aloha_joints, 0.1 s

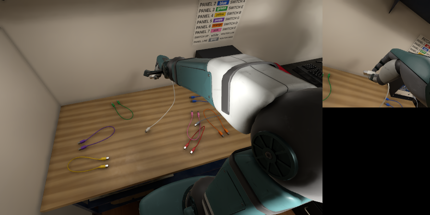R joints -1 -9 128 2 21, 559 33 1152, 39 22 -89, 90 -27 33, 2, tips 16 33 124, 16 56 126, 7 45 65. Torso joints 613. Base. Head -15 49. Camera 15 153 1562, 64 -17 -75, -26 -97 0
[-0.013, -0.151, 2.232, 0.031, 0.363, 0.02, 0.016, 0.033, 0.124, 0.016, 0.056, 0.126, 0.007, 0.045, 0.065, 0.613, 0.000, 0.000, 0.000, -0.259, 0.850]

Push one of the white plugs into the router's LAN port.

[0.056, -0.194, 2.210, -0.048, 0.165, 0.00, 0.015, 0.040, 0.122, 0.017, 0.049, 0.124, 0.007, 0.045, 0.065, 0.613, 0.000, 0.000, 0.000, -0.258, 0.850]
